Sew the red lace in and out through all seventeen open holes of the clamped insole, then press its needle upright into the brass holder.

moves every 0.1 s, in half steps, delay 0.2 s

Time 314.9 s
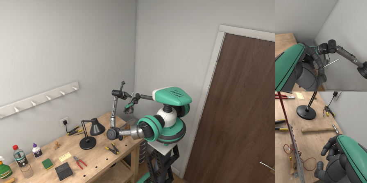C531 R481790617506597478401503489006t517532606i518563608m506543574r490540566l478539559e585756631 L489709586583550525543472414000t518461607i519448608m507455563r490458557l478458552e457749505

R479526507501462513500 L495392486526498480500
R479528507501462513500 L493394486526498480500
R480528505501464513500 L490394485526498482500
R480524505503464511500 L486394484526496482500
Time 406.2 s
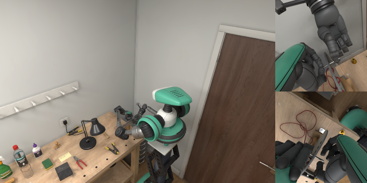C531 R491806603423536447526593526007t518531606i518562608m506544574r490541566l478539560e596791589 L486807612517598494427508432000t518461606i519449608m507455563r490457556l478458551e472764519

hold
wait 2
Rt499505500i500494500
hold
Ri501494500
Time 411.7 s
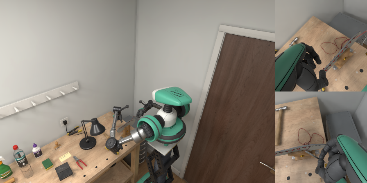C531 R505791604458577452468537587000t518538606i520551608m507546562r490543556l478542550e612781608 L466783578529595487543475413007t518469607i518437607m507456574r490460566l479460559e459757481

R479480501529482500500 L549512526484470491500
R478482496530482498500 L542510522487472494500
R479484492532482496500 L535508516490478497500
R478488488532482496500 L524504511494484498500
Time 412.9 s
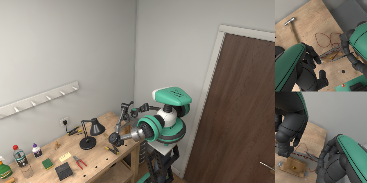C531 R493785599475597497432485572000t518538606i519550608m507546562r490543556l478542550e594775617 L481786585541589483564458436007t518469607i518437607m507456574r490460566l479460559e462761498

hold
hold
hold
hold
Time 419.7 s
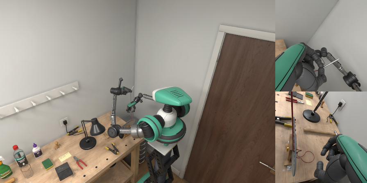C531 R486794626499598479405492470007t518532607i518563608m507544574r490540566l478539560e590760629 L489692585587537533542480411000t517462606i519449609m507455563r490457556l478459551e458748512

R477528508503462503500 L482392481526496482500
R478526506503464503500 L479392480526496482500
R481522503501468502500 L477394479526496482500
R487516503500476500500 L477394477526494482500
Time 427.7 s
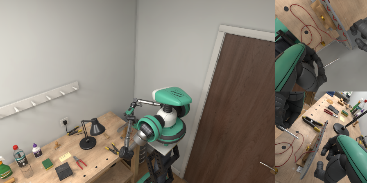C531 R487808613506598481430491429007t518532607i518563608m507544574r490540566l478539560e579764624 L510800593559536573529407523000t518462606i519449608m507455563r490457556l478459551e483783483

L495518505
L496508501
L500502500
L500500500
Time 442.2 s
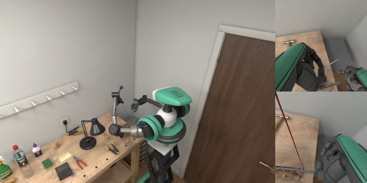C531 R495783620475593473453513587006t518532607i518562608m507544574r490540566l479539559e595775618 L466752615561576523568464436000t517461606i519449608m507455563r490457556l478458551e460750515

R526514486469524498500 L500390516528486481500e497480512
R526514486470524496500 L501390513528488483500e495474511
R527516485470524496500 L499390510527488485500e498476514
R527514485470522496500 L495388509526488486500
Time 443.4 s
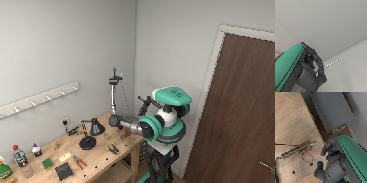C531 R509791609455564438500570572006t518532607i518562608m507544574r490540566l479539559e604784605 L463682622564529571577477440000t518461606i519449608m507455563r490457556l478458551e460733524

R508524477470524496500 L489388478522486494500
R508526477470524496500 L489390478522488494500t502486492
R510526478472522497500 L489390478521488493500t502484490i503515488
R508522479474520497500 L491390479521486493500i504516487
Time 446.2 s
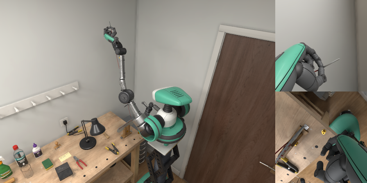C531 R512802600434537435522593531006t518532607i518562608m507544574r490540566l479539559e610791589 L449561589510438577599499487000t518461606i519449608m507455563r490457556l478458551e481671522

hold
hold
L499506502496502499500
L500516506492504498500
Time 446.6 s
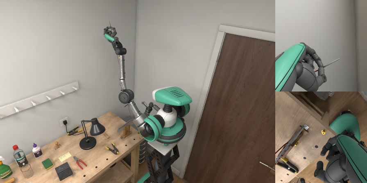C531 R512802600434537435522593531006t518532607i518562608m507544574r490540566l479539559e610791589 L449561589510438577599499487000t518461606i519449608m507455563r490457556l478458551e481671522

L503530513486508496500
L503546519481512495500
L505562526476516496500
L505576535471518498500e465536501
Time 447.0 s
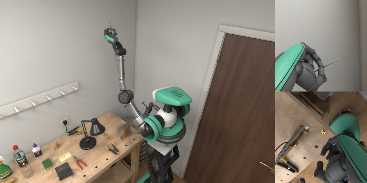C531 R512802600434537435522593531006t518532607i518562608m507544574r490540566l479539559e610791589 L449566591512443581598496483000t518461606i519449608m507455563r490457556l478458551e478674522

L504586538471520500500e465542501
L504592540471520500500e466546503
L504596540472520503500
L505596536474520505500
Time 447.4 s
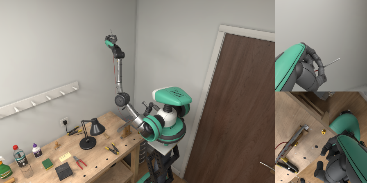C531 R512802600434537435522593531006t518532607i518562608m507544574r490540566l479539559e610791589 L451583598522459588595490472000t518461606i519449608m507455563r490457556l478458551e471683523

L504600532477518508500
L506602531480518511500
L510602532485520517500
L514600531490522520500
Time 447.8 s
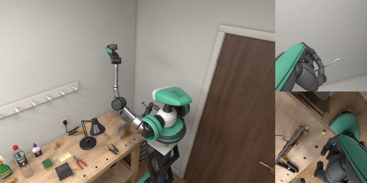C531 R512801600434537435522593531006t518532607i518562608m507544574r490540566l479539559e610791589 L452602605533474591592488463000t518461606i519449608m507455563r490457556l478458551e466692524

L515598529493522525500
L517600528494520529500e479576492
L516600525495518532500e483576487
Re500500500 L513602522497518532500e487574488
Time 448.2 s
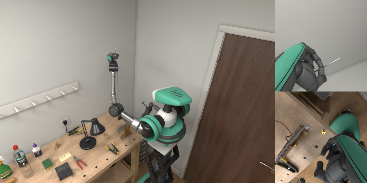C531 R512802600434537435522593531006t518532607i518562608m507544574r490540566l479539559e610791589 L455626612551489586586499449000t518461606i519449608m507455563r490457556l478458551e460712525

L511604522497518532500t502486492i504515488
L509600521497518532500t502488494i503513490
L509602521495518532500t501492496i502509493m500500499l500500499
L509604519495516532500t501493497i502508494
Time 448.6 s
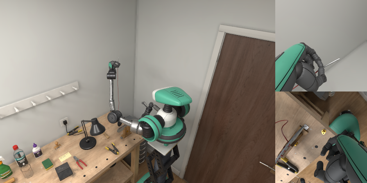C531 R512801599434537435522593531006t518532607i518562608m507544574r490540566l479539559e610791589 L458645616560501580579514440000t518461606i519449608m507455563r490457556l478458551e458724523

L512604518495516534500
L514602518493516533500
L516600517494516531500
L517602515494516531500
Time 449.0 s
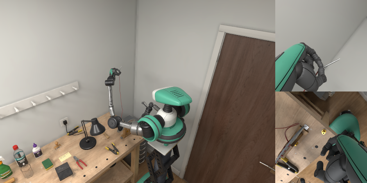C531 R512802600434537435522593531006t518532607i518562608m507544574r490540566l479539559e610791589 L461670620568521571564531430000t517461606i519449608m507455562r490457556l478458550e459738520

L518604511494518531500
L517602507492520531500
L514602502492520531500
L511602499492520531500
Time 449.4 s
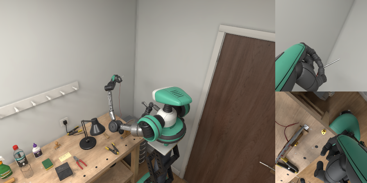C531 R512802600434537435522593531006t518532607i518562608m507544574r490540566l479539559e610791589 L464690622569537562550539422000t517461606i519449608m507455562r490457556l478458550e460744519

L512604495492522529500
L510604492492524529500
L508606492492526529500
L508604492491526527500t501492496i502509493m500500501l501500501
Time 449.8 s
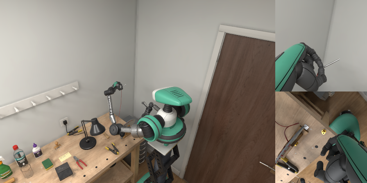C531 R512802600434537435522593531006t518532607i518562608m507544574r490540566l479539559e610791589 L467712622567555550529543414000t517461606i519449608m507455562r490457556l478458550e462751516

L510604492491528527500
L510604492493528527500
R500500500 L512604495493530527500
R498500499 L513602497493530525500e504502507
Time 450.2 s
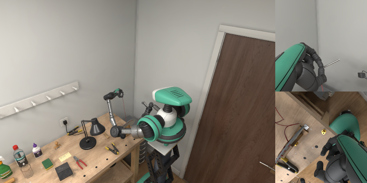C531 R512802600434537435522593531006t518532607i518562608m507544574r490540566l479539559e610791589 L469737619562572532500540408000t518461606i519449608m507455563r490457556l478458551e464756515

R495502503500502500500 L514600502493530525500i502510492
R489506503500504500500 L515600506495530526500t501491495
R480510505500508500500 L521598514495530526500t501490495i502511491
R473514509500512500500 L524596519495530528500t502488494i503513490
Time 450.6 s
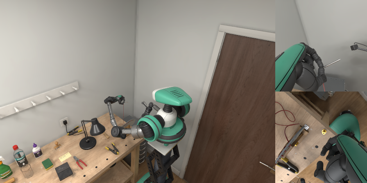C531 R511802600433537435522593531006t518532607i518562608m507544574r490540566l479539559e610791589 L471759618553583516474534410000t518461606i519449608m507455563r490457556l478458551e466757518

R465516513500514500500 L525594521497528528500t502486493i503514489
R458518516500516500500 L525596521497528526500t502485491i503516487
R458518516500514500500 L526596519497528526500t502484490i504516486
R462514517499512502500 L526592519499526527500
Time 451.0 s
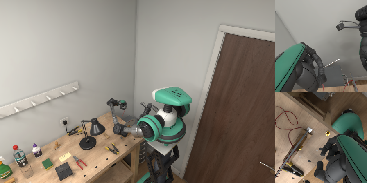C531 R505805602428537441524593529006t518532607i518562608m507544574r490540566l479539559e605792588 L476780622538592503450524417000t518461606i519448608m507455563r490457556l478458551e470756526

R471510517499510502500 L522586516500520525500
R477506515 L520578512499516520500
R487502509 L515562506498510514500
R493500504 L510548503500506508500
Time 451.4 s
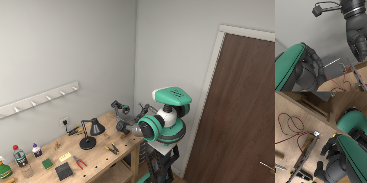C531 R497808606424536446526593526006t518532607i518562608m507544574r490540566l479539559e600792588 L480799625522598496433512427000t517461606i519448608m507455563r490457556l478458551e476756533

R498500501 L504532499t502488494i503513490
L502520499t501493497i502509493m500500499l500500499
Lt501494497
hold
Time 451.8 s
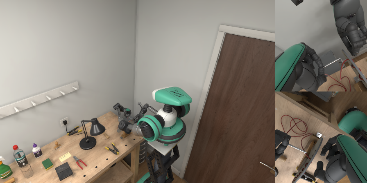C531 R496808607424536447526593526006t518532607i518562608m507544574r490540566l479539559e599792589 L481808625517599495429508430000t517461606i519448608m507455563r490457556l478458551e478757534

hold
L501500498
R500498500502502499500 L501500496499500498500
L504500493497498497500
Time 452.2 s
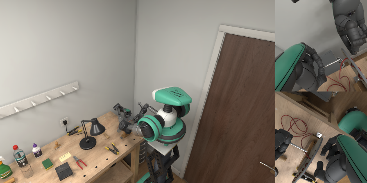C531 R496808607424536447526593526006t518532607i518562608m507544574r490540566l479539559e599792589 L482809625516599495429508430000t518462606i520449608m507455562r490457556l478458550e479758534

L508498492497498497500
L509500488
L511498489499500498500
L512498487
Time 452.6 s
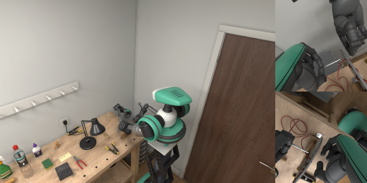C531 R496808607423537448527593527006t518532607i518562608m507544574r490540566l479539559e599792589 L483809624518598494430508429000t518462606i520449608m507455562r490457556l478458550e478759533

L514500485
L517500482
L520500480e489514472
L520500479
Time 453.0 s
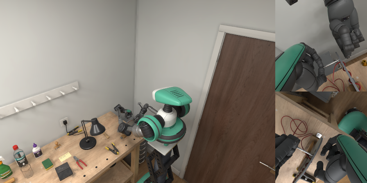C531 R496808607423537448527593527006t518532607i518562608m507544574r490540566l479539559e599792589 L485809621519598493430509429000t518462606i520449608m507455562r490457556l478458550e477763528

L520500479
L519500482
L513498489
L506498493t501492496i501508495m500500501l500500501
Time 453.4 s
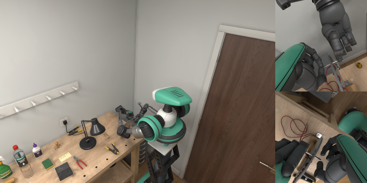C531 R496808607423537448527593527006t518532607i518562608m507544574r490540566l479539559e599792589 L489809617519598493430509429000t518462606i520449608m507455562r490457556l478458550e476765524

R499500502
L500500500
L500500500t501491495i500509494
Lt501490494i500510493
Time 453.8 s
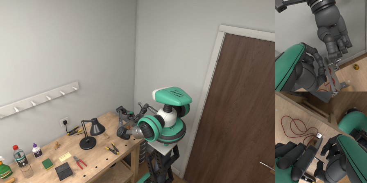C531 R496808607423537448527593527006t518532607i518562608m507544574r490540566l479539559e599792589 L491809616519598493430509429000t518461607i522448609m507455563r490457556l478458551e475766522

hold
Lt501492495i502509494
hold
hold
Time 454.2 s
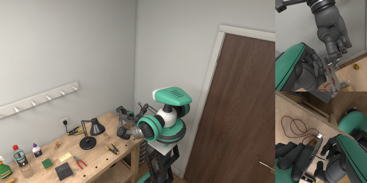C531 R496808607423537448527593527006t518532607i518562608m507544574r490540566l479539559e599792589 L491809616519598493430509429000t517461607i519448609m507455563r490457556l478458551e475766522

hold
Rt500504500i500495500
Rt500505500
Ri500494500
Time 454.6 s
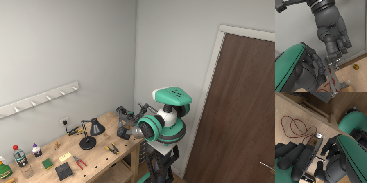C531 R496808607423537448527593527006t518532607i518562608m507544574r490540566l479539559e599792589 L491809616519598493430509429000t517462607i519448609m507455563r490457556l478458551e475766522

Ri501494500
Ri501494500
Rt500501500i501495499
Rt500502500i500499499
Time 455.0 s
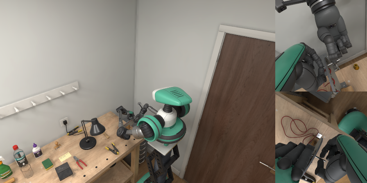C531 R496808607423537448527593527000t518537607i519554609m507544574r490540566l479539559e599792589 L491809616519598493430509429000t517462607i519448609m507455563r490457556l478458551e475766522

Rt500501499i500498499
Rt501507495i502492495m499500498r500500498l500500499
Rt502512492i503487491m500500497r500500497l500500497
Rt501509495i500489493m500500497r500500497
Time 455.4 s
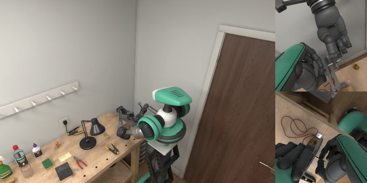C531 R496808607423537448527593527000t518538607i519553608m507544574r490540566l479539559e599792589 L491809616519598493430509429000t517462607i519448609m507455563r490457556l478458551e475766522

Rt501509495i499489492m500500497r500500497l500500497
Rt502510494i501489492m500500497r500500497
Rt502511494m500500497r500500497l501501498
Rt503511493i503488491m500500497r500500497l501501498
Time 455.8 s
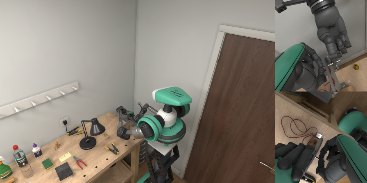C531 R496808607423537448527593527000t517538606i519551608m506544570r490540562l479539556e599792589 L491809616519598493430509429000t517462606i519448609m507455563r490457556l478458551e475766522

hold
Rt503513493i503487491m500500497r500501498l500501498
hold
Rt503514492i503486490m500501498r500501498
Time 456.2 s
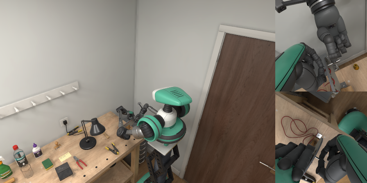C531 R496808607423537448527593527000t517538606i519551608m506544566r490540559l479541553e599792589 L491809616519598493430509429000t517462606i519448609m507455563r490457556l478458551e475766522

Lt501493496i501506495m500500501r500500501l500500501
Rt503515491i503485489m500501499r499501499l500501499 Lt501499498i500499497m500501505r500500503l501501504
Lt500505500i499491499m500501505r500502507l501502507
Lt500507501i499490500m500501508r500503508l501501504
Rm500500499r500501499 Lt500507502i499491501
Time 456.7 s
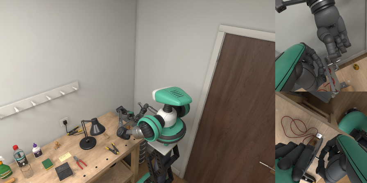C531 R496808607423537448527593527000t517538606i519551608m507545564r490541557l479541552e599792589 L491809616519598493430509429000t517462606i519448608m507455564r490457557l478459552e475766522

Lt500503500i499496500m500500505l500500502
Li500499500r500500502
Lr500500501
hold
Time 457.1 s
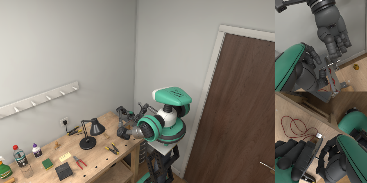C531 R496808607423537448527593527000t517538606i520551608m507545563r490542556l478542551e599792589 L491809616519598493430509429007t517469607i518437608m507456573r490460565l479460557e475766522

Ll500501501
hold
hold
L499496502l501500500
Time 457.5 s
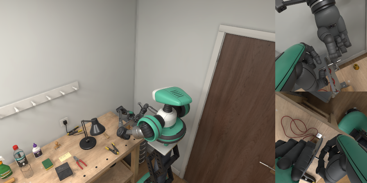C531 R496808607423537448527593527000t517538606i520551608m507545563r490542556l478542551e599792589 L491809616519598493430509429007t517468606i518437608m507456574r490460566l478461559e475766522

L498490501
R503498497 L490482499498496499500
R509498490 L482476497498492501500
R516498486502498501500 L473472491496486501500
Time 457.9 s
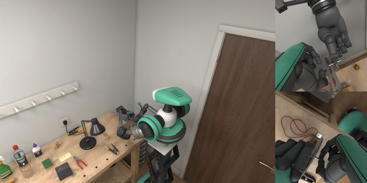C531 R496808607423537448527593527000t517538606i520551608m507545563r490542556l478542551e599792589 L491808616519598493430509429007t517468606i518437608m507456574r490460566l479461559e475766522

R522498481 L466470480492478500500
R524494482508494500500 L458472472491472502500
R525488486513488499500 L455474467491468504500
R522484494518482501500 L454476465490464506500
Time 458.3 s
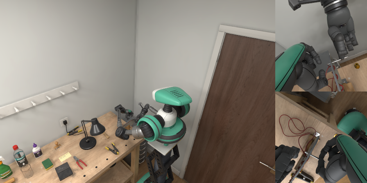C531 R499808604424538447526592528000t517538606i520551608m507545563r490542556l478542551e603792587 L485802613520598491440505420007t517468606i518437608m507456574r490460566l479461559e471765517

R520480501522480502500 L454478463492464506500
R517480505525476500500 L454478463494464509500
R517478507527476501500 L456478463495462509500
R516478509526474503500 L456478463497462510500
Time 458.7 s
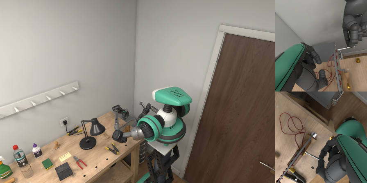C531 R504805603430545444521587544000t517538606i520551608m507545563r490542556l478542551e607791591 L475797606518598491461498408007t517468606i518437608m507456574r490460566l479461559e466764507

R517480507526474503500 L456476463498462508500
R515478506526474503500 L460476462497462505500
R515478506526474503500 L465476460495462503500
R514478508526474505500 L475476454493462502500
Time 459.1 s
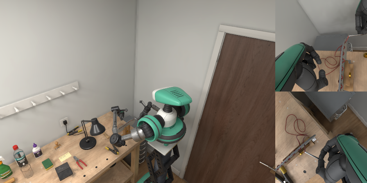C531 R508801605440555442510577563000t517538606i520551608m507545563r490542556l478542551e611788596 L466793598514599493488495401007t517468606i518437608m507456574r490460566l479461559e463763496

R514478508528474505500 L486474451492464500500
R509478506528476503500 L499474450491466495500
R503478503528476503500 L507474452488466492500
R496478501528476503500 L513478458486466490500
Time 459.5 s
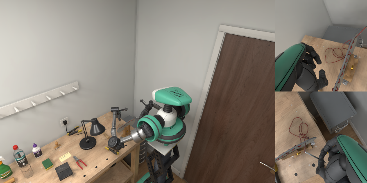C531 R511797606449565444495563577000t517538606i520551608m507545563r490542556l478542551e614785602 L461787589516598493515490402007t517468606i518437608m507456574r490460566l479461559e461762487

R487478503528476503500 L521482468485468488500
R481478501529476502500 L529492483483468487500
R479478502529478502500t504515490i503485488r500501499 L537498500483468487500
R479480501529478502500 L546504513482470489500
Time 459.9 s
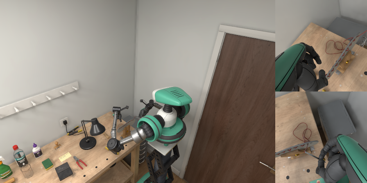C531 R510793607456574449482548586000t517538606i520551608m507545563r490542556l478542551e614783605 L464784581524596489535481408007t517468606i518437608m507456574r490460566l479461559e461761484

R477480500529478502500 L552510522482470489500e505506551
R477480500529478500500 L553512527482470491500
R478480498529478500500 L549512526485472494500
R478482496529478500500e475482524 L540508519489478495500
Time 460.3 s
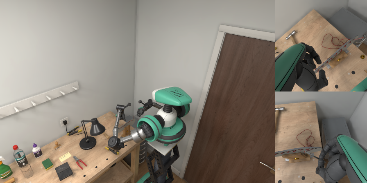C531 R506789607463583459467530590000t517538606i519551608m507545563r490543556l478542551e609780610 L474784582535592484552467421007t517468606i518437608m507456574r490460566l479461559e462762491

R477484492529480500500 L529506514492484498500
R478488488530480498500 L517504507496490499500
R478492482530478498500 L508502502498494499500
R479496478528478497500 L502500501
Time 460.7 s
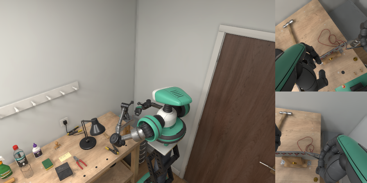C531 R502786607470591472453511588000t517538606i519551608m507545563r490543556l478542551e604777615 L482786587541589482563458434007t517468606i518437608m507456574r490460566l479461559e464764500

R480498476527478499500
R481498478525478499500
R482498481525480500500
R488500484518484501500
